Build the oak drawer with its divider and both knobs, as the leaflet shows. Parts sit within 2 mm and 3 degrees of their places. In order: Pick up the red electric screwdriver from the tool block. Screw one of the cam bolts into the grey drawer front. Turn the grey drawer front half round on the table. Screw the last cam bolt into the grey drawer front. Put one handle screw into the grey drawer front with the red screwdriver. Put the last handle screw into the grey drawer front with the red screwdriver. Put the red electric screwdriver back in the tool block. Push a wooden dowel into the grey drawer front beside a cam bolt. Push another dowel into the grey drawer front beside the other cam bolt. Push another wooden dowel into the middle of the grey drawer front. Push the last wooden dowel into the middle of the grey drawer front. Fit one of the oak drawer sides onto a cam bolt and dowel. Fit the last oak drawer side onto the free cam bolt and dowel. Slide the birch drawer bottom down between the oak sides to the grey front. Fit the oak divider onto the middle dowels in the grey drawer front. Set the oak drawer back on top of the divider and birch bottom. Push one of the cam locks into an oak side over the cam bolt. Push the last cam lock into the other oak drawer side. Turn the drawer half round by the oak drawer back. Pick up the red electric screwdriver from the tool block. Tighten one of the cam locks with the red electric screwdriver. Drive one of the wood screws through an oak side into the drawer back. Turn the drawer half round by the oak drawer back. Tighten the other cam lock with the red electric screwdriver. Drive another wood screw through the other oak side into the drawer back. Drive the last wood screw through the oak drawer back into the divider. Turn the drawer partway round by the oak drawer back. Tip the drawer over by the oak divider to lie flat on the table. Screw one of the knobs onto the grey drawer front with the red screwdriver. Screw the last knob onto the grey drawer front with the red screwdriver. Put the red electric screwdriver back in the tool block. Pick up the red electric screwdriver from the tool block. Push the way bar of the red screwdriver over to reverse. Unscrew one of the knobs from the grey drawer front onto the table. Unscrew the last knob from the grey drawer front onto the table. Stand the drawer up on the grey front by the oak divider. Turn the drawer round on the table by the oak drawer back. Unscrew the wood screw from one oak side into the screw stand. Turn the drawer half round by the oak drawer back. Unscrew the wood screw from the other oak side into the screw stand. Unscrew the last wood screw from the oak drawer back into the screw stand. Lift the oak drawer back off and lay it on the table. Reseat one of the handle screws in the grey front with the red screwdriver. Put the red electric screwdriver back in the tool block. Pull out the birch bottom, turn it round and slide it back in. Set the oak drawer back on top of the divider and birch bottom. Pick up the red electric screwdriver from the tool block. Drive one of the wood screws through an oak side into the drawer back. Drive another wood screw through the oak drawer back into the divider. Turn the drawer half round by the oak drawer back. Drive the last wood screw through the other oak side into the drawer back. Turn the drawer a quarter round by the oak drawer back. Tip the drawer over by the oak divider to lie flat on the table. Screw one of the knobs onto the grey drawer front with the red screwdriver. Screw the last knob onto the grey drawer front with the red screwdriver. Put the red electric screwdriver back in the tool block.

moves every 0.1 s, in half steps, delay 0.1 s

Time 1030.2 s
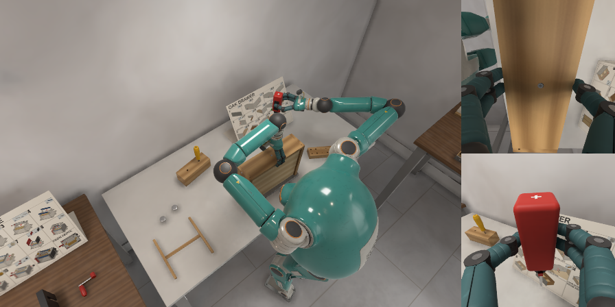C554 R556768530411524538539499592035t500474644i512526647m488526646e678741487 L542782453500600500443500582091t500556645i512447647m488447647e489738403

L500500500t500507500i500492500m500492500
Lt500511500i500491500m500491500
Lt500507500i500494500
Lt500502500
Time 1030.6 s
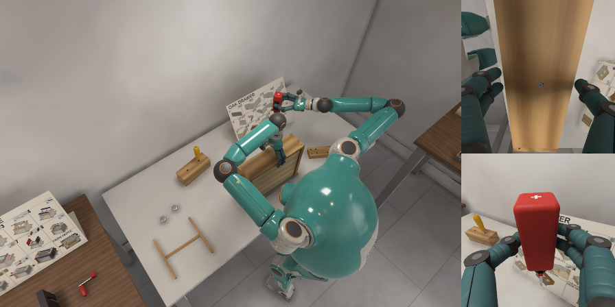C554 R556768530411524538539499592035t500474644i512526647m488526646e678741487 L542782453500600500443500582106t500563645i512440647m488440647e489738403

Lt500498500i500499499
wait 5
L500502500
hold
hold
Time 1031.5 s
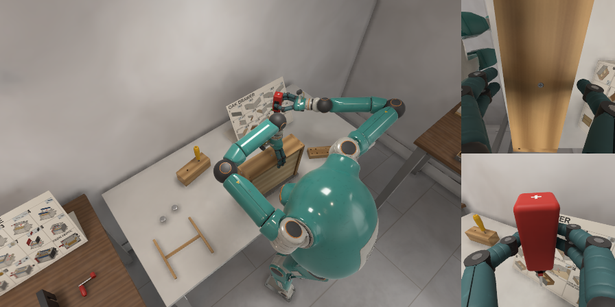C554 R556768530411524538539499592035t500474644i512526647m488526646e678741487 L542782454500600500443500582110t500564645i512437646m488437647e489738403

hold
L500490500
L500478500e503480497
L500462500e506460491
L500452500e509448488
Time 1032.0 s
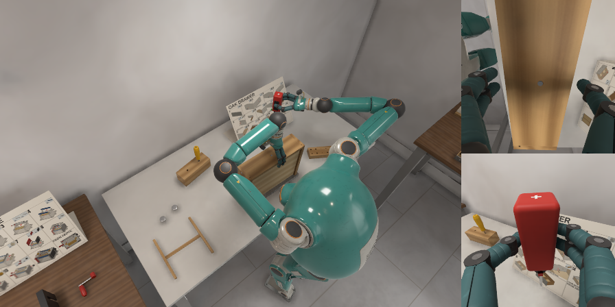C554 R555768530411524538539499592035t500474644i512526647m488526646e678741487 L542780454500600500443500582110t500564645i512437646m488437647e489736403

L500456500e509458490
L500472500
L500486500
hold
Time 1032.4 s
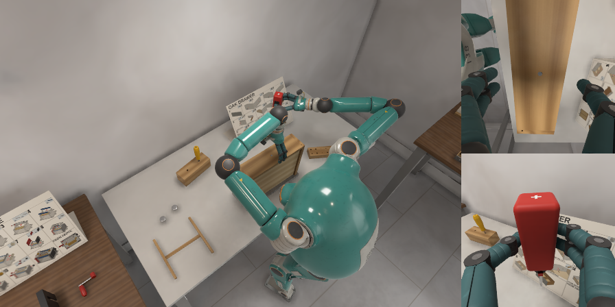C554 R556768530411524538539499592035t500474644i512526647m488526646e678741487 L542771454500600500443500582110t500564645i512437646m488437647e491728401

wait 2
Lt500506499i500494499m500494499
Lt500519494i500480495m500480494
Lt500531486i500468488m500469487
Lt500529483i500468483m500468483
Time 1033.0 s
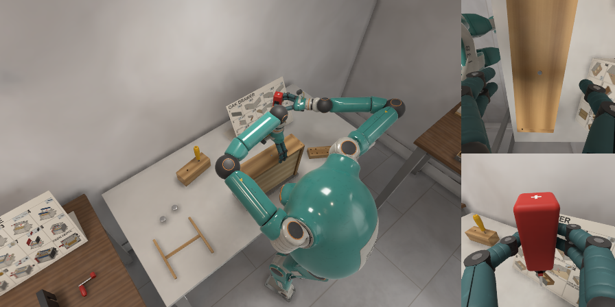C554 R556768530411524538539499592035t500474644i512526647m488526646e678741487 L542771454500600500443500582116t500567645i512434646m488434647e491728401

Lt500521485
Lt500510491m500489492
hold
hold
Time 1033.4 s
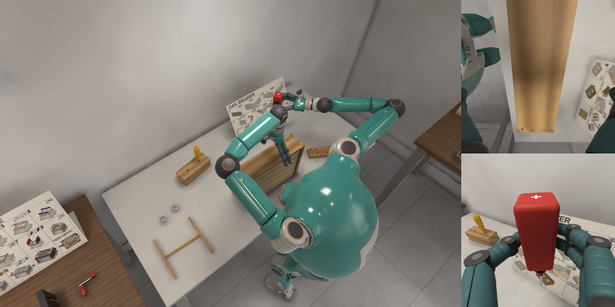C554 R556768530411524538539499592035t500474644i512526647m488526646e678741487 L542771454500600500443500582126t500600628i512400630m488400631e491728401

R507498504494506499500 L498496500500492500500t500496504i500505503m500505503
R514498509487514495500e502490492 L496494499500482500500i500506503m500508505
R525500518477524493500e503480488 L495490497500466498500t500495504i500506503m500506503
R535500525469532491500e501466486 L491488494500452498500t500495504i500505503m500506503
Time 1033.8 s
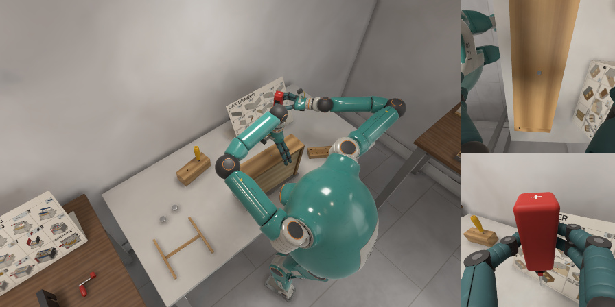C554 R557768531413527541543503590035t500474644i512526647m488526646e678740486 L542770454500600500438500578126t500599628i512404632m488402632e491727401

R544500525464536487500e500460484 L489484493502444500500t500495504i500503502m500504503
R546502523462540487500e498470489 L491484494502440499500
R549506520460542487500 L491486494500438498500t500499500i500502501m500503501
R552504514460542487500 L489484495500438498500t500492505i500509505m500510505
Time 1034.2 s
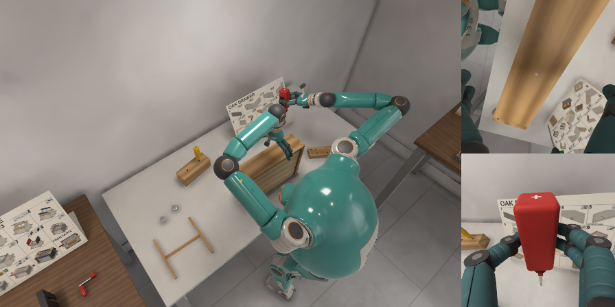C554 R566769536429546552566519573035t500474644i512526647m488526646e678733483 L540767452501600501412500548126t500593633i512408635m488408635e490724398

R554508506458542486500 L489486495499438498500t500499501i500503501m500503501e498478483
R555510503458542486500 L489486493499438498500t500492505i500507504m500507504e499472479
R554510498460540487500 L491486494500438498500t500503499i500495498m500495498e498480483
R551512493462540487500 L489486495500440498500e496484483
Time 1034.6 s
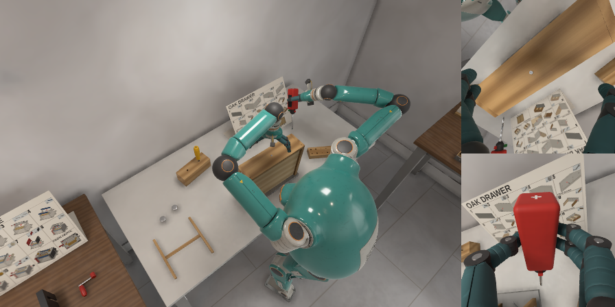C554 R578772538451569553586529541035t500474644i512526647m488526646e677731483 L538764451502600501400502504126t500589636i512414638m488414638e489719394

R552512488460540487500 L489488495499438498500i500495497e498480481
R553514484460542485500 L489490493499436498500m500498498
R552516479460542485500 L491490494500438498500m500499499
R549518475460542487500 L489492493499438498500
